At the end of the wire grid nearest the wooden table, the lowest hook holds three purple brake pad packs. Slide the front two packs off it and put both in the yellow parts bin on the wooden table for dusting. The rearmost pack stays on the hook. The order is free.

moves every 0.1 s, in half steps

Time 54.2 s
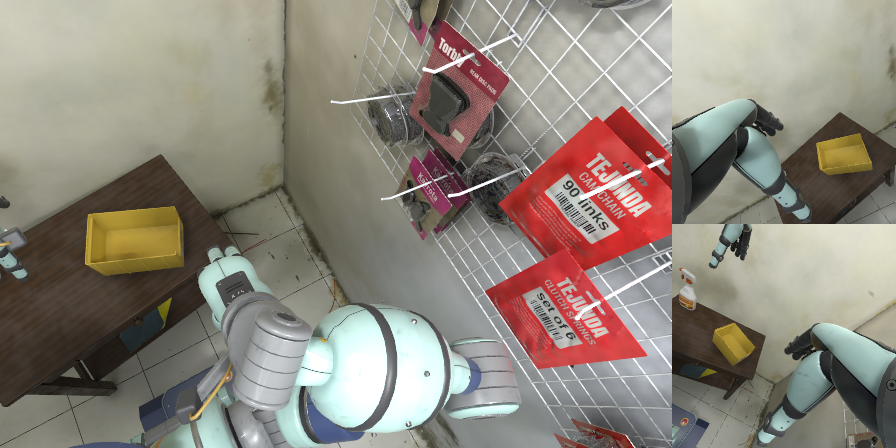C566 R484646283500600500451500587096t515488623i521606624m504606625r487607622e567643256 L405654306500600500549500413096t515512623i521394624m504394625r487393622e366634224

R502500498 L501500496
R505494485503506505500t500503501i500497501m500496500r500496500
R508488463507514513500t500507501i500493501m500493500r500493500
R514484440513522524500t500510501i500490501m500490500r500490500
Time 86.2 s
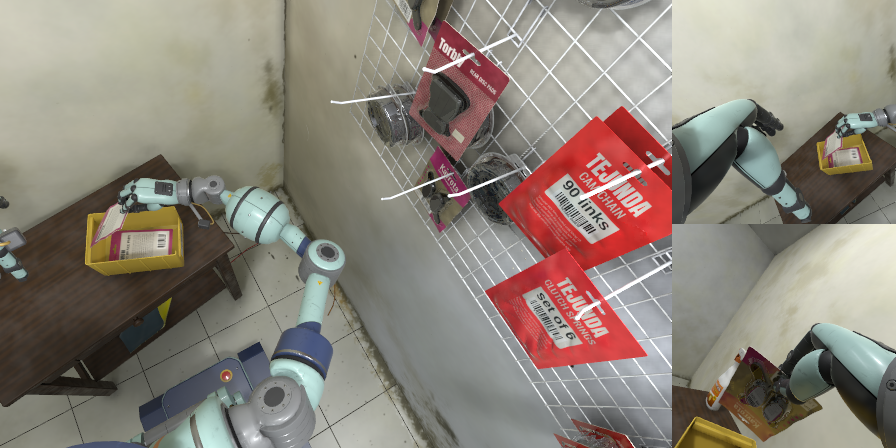C566 R405749362424564489436423497000t517541624i522551626m504548624r489545621e524735323 L405655306500600500549500413096t515512623i521394624m504394625r487393622e366634224

hold
Rm500496498r501495497
hold
hold
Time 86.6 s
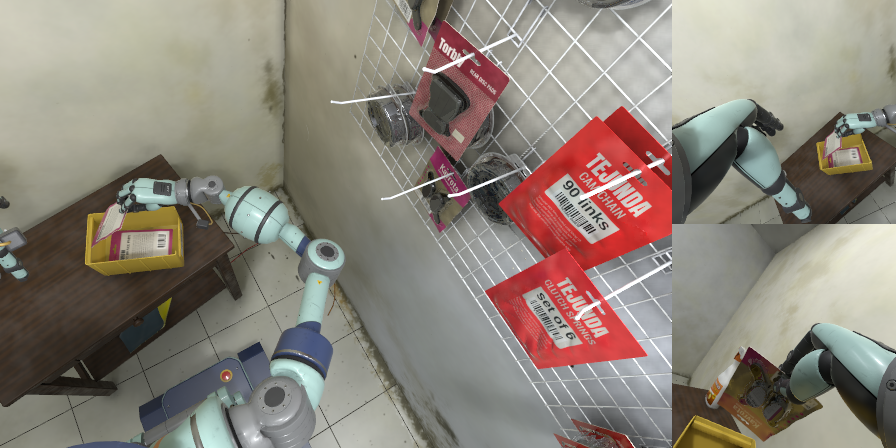C566 R404749362424564490436424497000t516541624i521551626m504549625r488546621e523735323 L405655306500600500549500413096t515512623i521394624m504394625r487393622e366634224

hold
R501496496
hold
hold
R502520498502492502500
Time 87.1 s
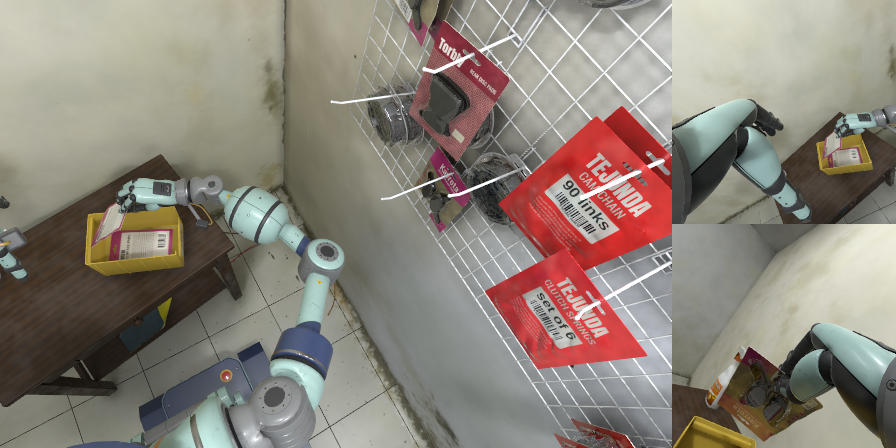C566 R404749362424564490436423497000t516541624i521551626m504549625r488546621e523735323 L405655306500600500549500413096t515512623i521394624m504394625r487393622e366634224

R500544498504484501500
R496572499504480501500
R494584499504484501500
R493596495502490502500
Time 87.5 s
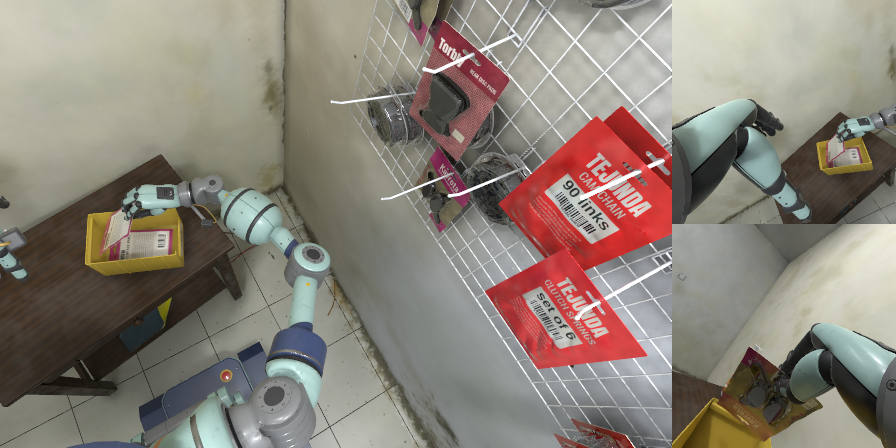C566 R403763362425564483437423487000t516541624i521551626m504549625r488546621e514741322 L405655306500600500549500413096t515512623i521394624m504394625r487393622e366634224

R492592491
R492582491
R492568491
R492552493
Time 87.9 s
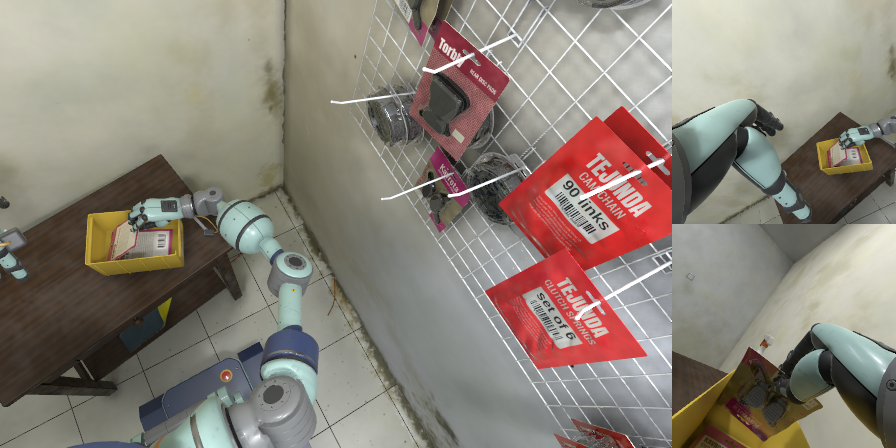C566 R401780362425564481438423486000t516541624i521551626m504549625r488546621e505748318 L405655306500600500549500413096t515512623i521394624m504394625r487393622e366634223

R494538493502500498500
R505532495503500493500
R520530496504500489500t501538477i496470483m500497498r500496498
R528528498503502487500
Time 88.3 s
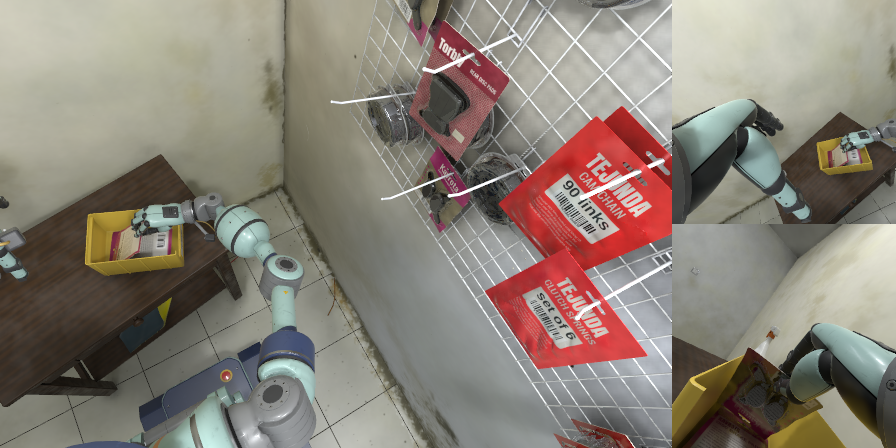C566 R401790362428567482435426484000t516541624i521551626m504550625r488547621e501750317 L405655306500600500549500413096t515512623i521394624m504394625r487393622e366634224

R528526498503500485500r501495497
R526528496503500485500r502492496
R522526499503500487500
R516518497502500491500i496472484m501496499r502492496
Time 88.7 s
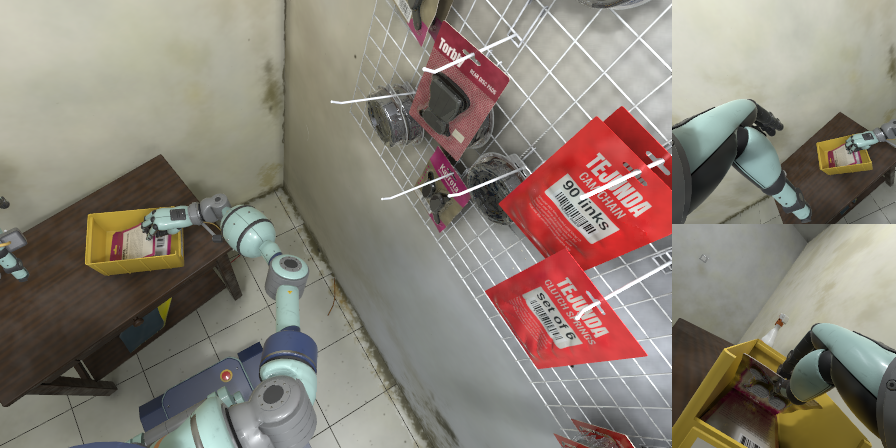C566 R407797363435574484428433483000t515540624i521550626m503550624r487548621e504749318 L405654306500600500549500413096t515512623i521394624m504394625r487393622e366634224

R505502495501500496500
hold
Rm501496498r501494496
hold
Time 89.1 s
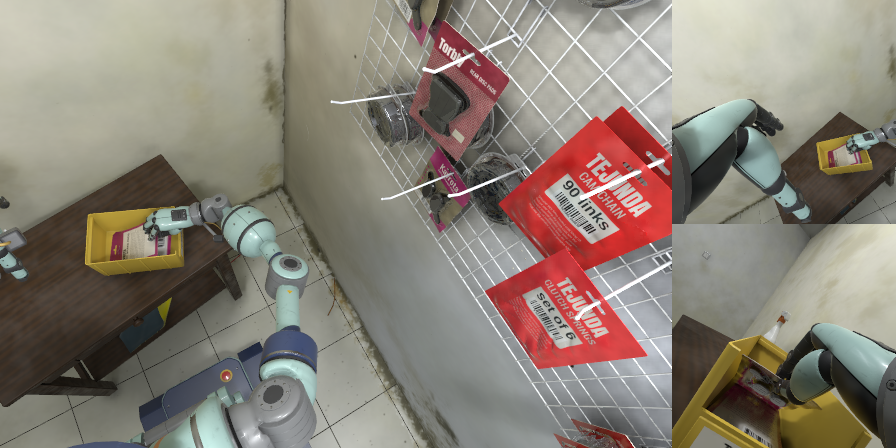C566 R407798363436575484427434483000t515540624i521550626m504550625r488548621e504749318 L405655306500600500549500413096t515512623i521394624m504394625r487393622e366634224

hold
R503498495m500495498
hold
hold
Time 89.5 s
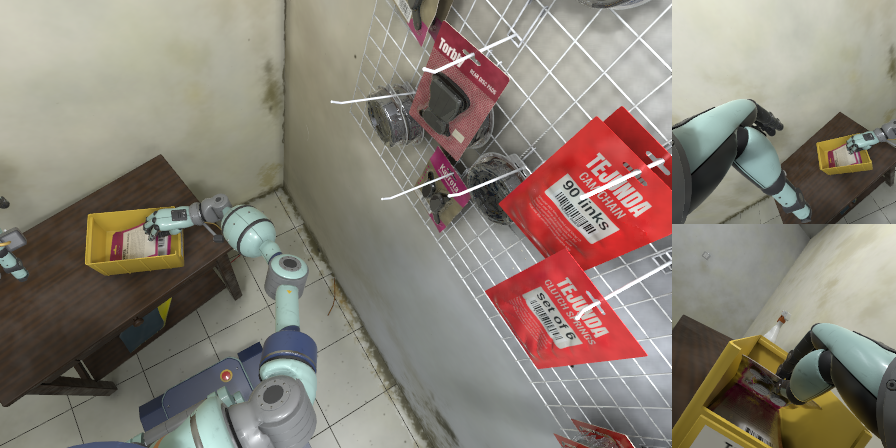C566 R407798363436575484427434483000t515540624i521550626m504550625r488548621e504749318 L405655306500600500549500413096t515512623i521394624m504394625r487393622e366634224

R503496495
hold
hold
Rt500522491i498485494m500498499r501497499
Rt501500500i500499500m500499500r500499500
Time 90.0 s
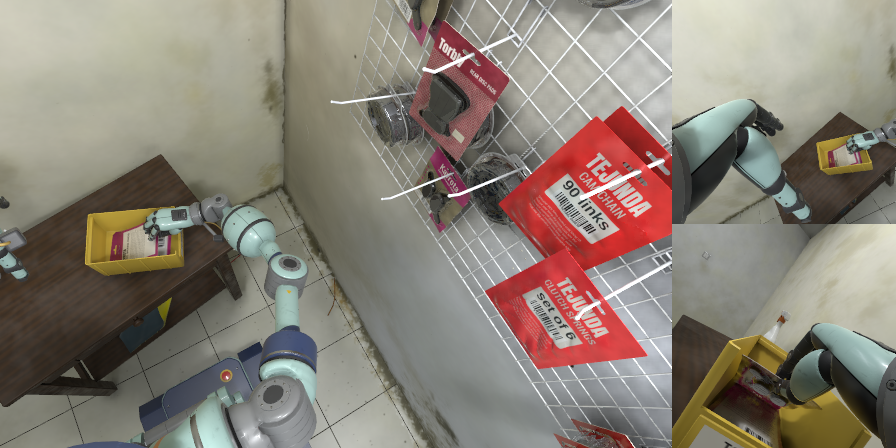C566 R407798363436575484427434483000t515539624i521551626m504550625r488548621e504749318 L405655306500600500549500413096t515512623i521394624m504394625r487393622e366634224

Rt500499500i500501500m500501500r500501500
hold
Rt500502499i500502500m500502500r500502500
Rt500502499i500503500m500502500r500502500
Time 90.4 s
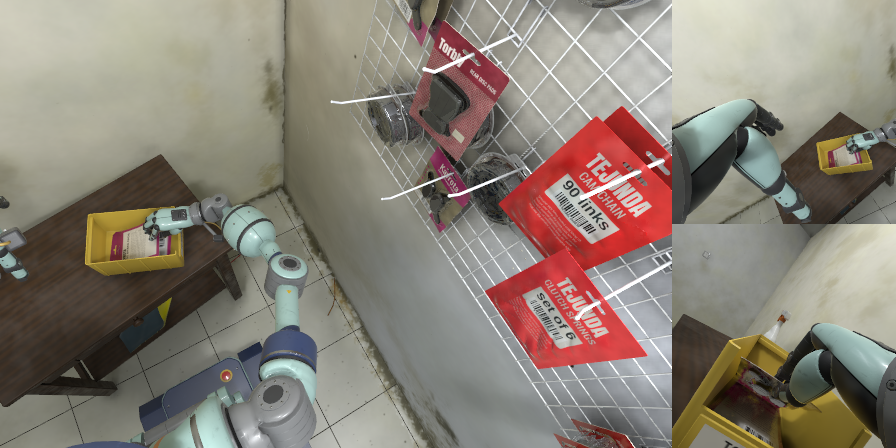C566 R407798363436575484427434483001t516535625i521549625m504552625r488549621e504749318 L405655306500600500549500413096t515512623i521394624m504394625r487393622e366634224

Rt500498499i501511501m500505500r500505500
Rt500494499i501517499m500510500r500512500
Rt499490499i500516498m500511500r500510500
Rt499491499i499508499r500510501
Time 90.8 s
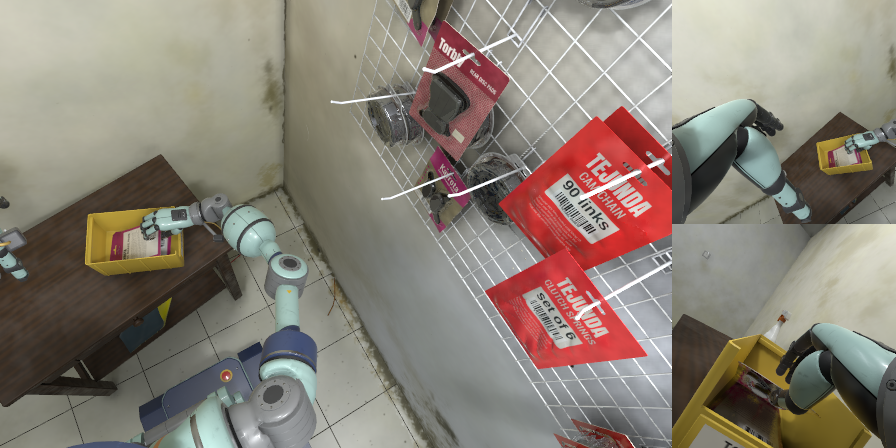C566 R407798363436575484427434483022t515527624i521566624m504562625r488560621e504749318 L405655306500600500549500413096t515512623i521394624m504394625r487393622e366634224

Ri499501501
Rt500498500
hold
Rt500501501
Rt500503501
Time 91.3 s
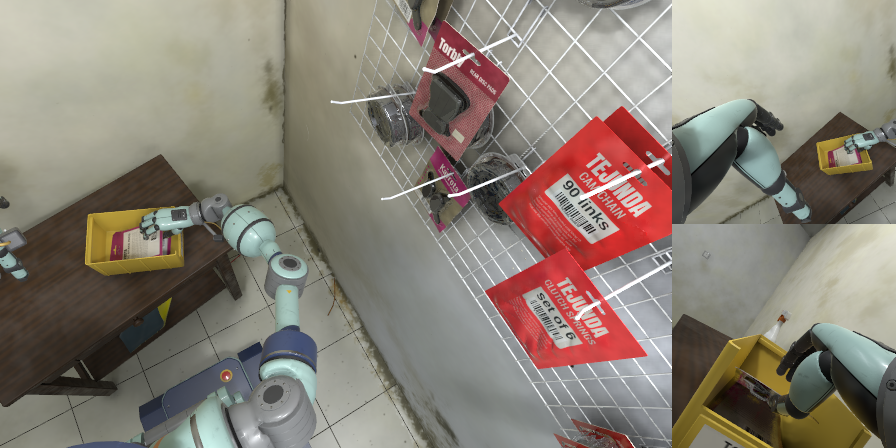C566 R407798363436575484427434483028t515522624i521565625m504564625r488565622e504749318 L405655306500600500549500413096t515512623i521394624m504394625r487393622e366634224

Rt500504500m500501500
hold
Rt500503500
R507492496t500503500
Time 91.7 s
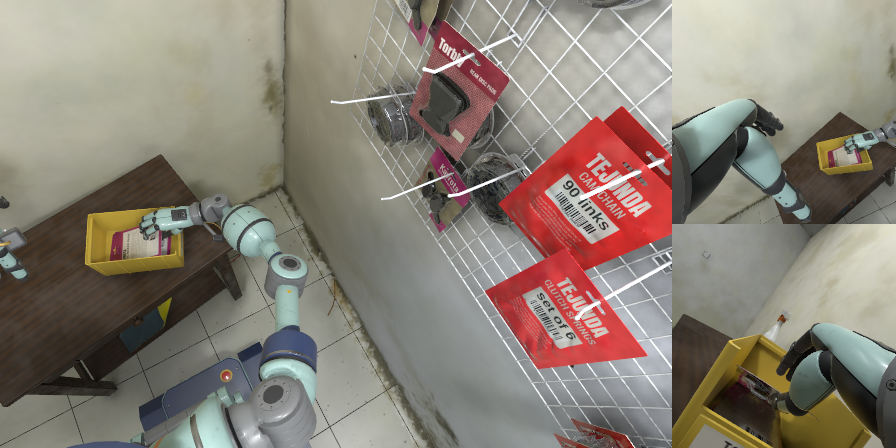C566 R407798363436575484427434483025t515525624i521565625m504565625r488565622e504749318 L405655306500600500549500413096t515512623i521394624m504394625r487393622e366634224

R516486497
R526476498t500503500
R535468499
R537454502500500502500
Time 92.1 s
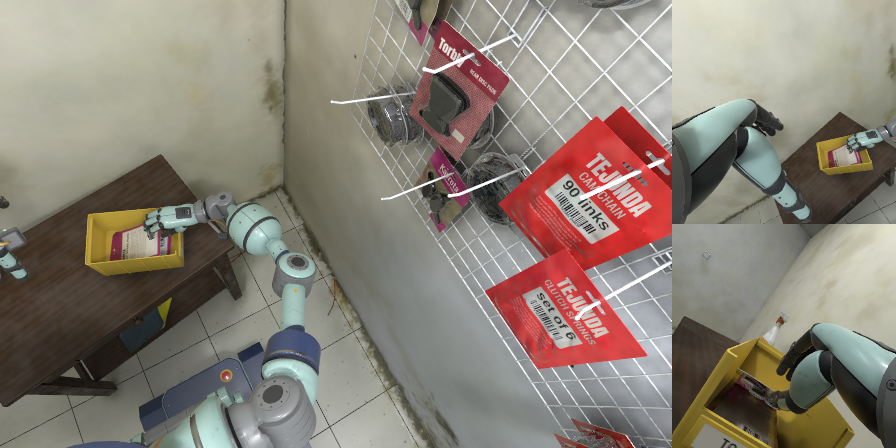C566 R412794364436575484427434483022t515528625i521565625m504565625r488565622e510747319 L405655306500600500549500413096t515512623i521394624m504394625r487393622e366634224

R535438501499500506500
R535422501500500508500
R540414497498500509500
R554418494497500507500
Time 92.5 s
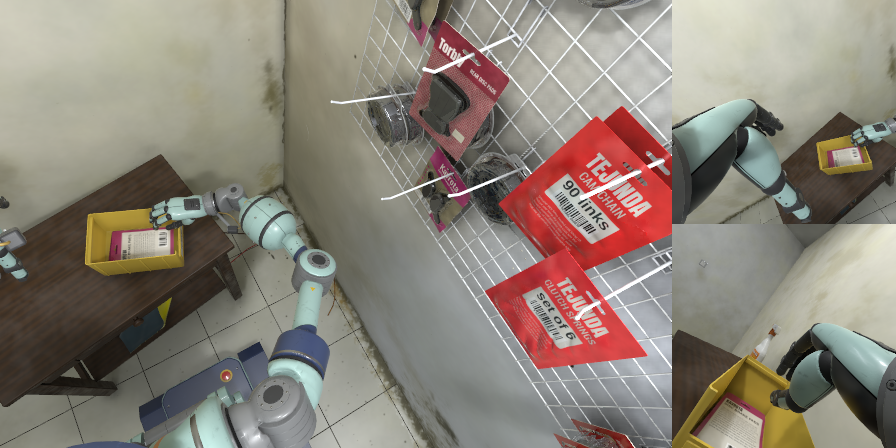C566 R419780364433572484430431483021t515529625i521565625m504565625r488565622e522743320 L405655306500600500549500413096t515512623i521394624m504394625r487393622e366634224

R573432488499500504500
R581446487
R575458488
R559466489
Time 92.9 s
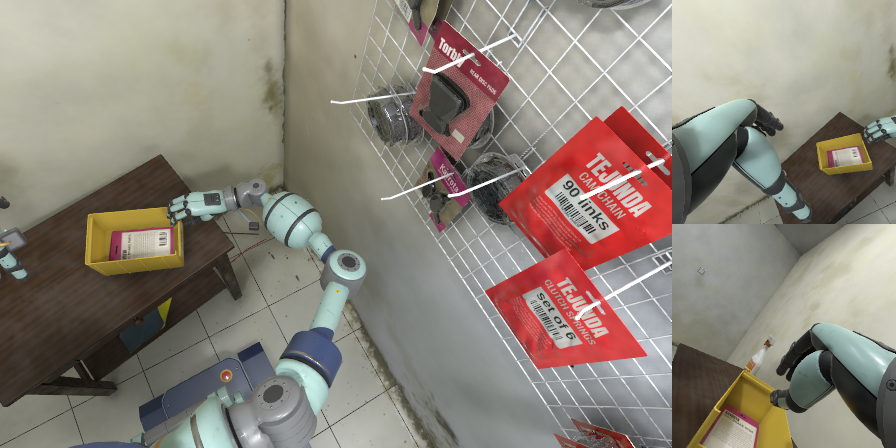C566 R432769363432571484431430483021t515529625i521565625m504565625r488565622e538737317 L405655306500600500549500413096t515512623i521394624m504394625r487393622e366634224

R543474491
R527484494
R514492497
hold
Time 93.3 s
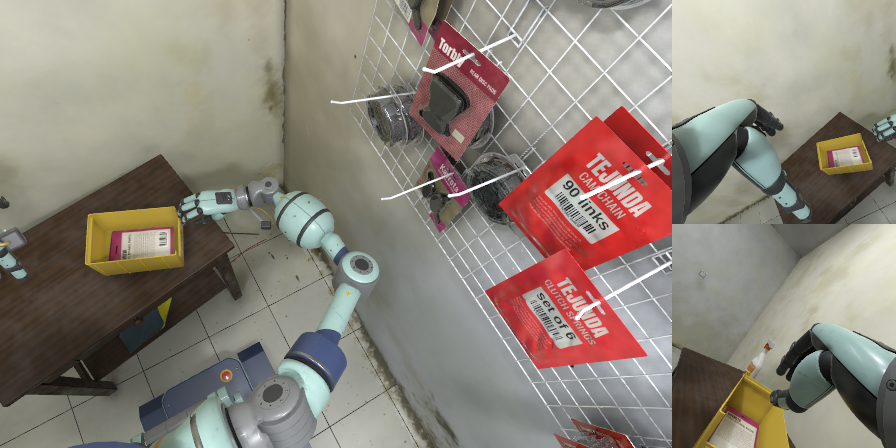C566 R440764362431571483431429483021t515529625i521565625m504565625r488565622e543734316 L405655306500600500549500413096t515512623i521394624m504394625r487393622e366634224

hold
hold
R501498496
hold
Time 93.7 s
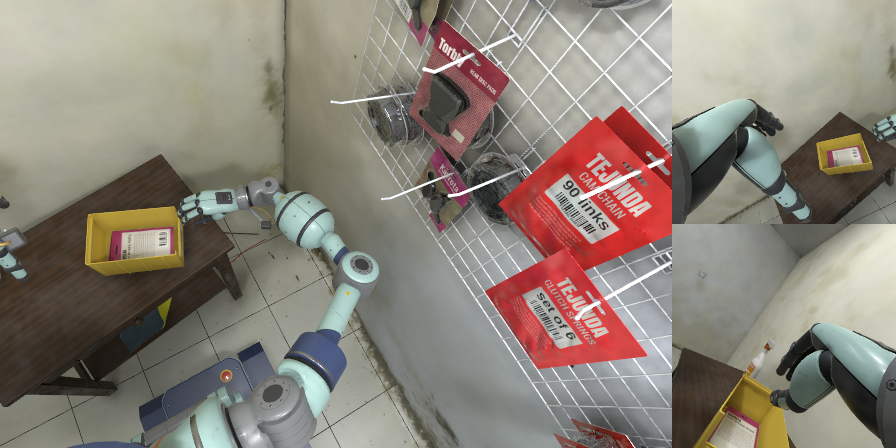C566 R440764362431571483431429483021t515529625i521565625m504565625r488565622e543734316 L405655306500600500549500413096t515512623i521394624m504394625r487393622e366634224

hold
hold
hold
hold
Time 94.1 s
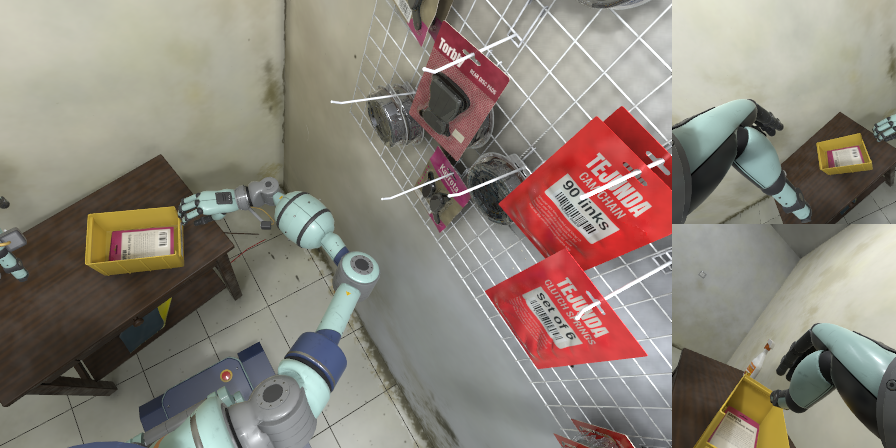C566 R440764362431571483431429483021t515529625i521565625m504565625r488565622e543734316 L405655306500600500549500413096t515512623i521394624m504394625r487393622e366634224

done
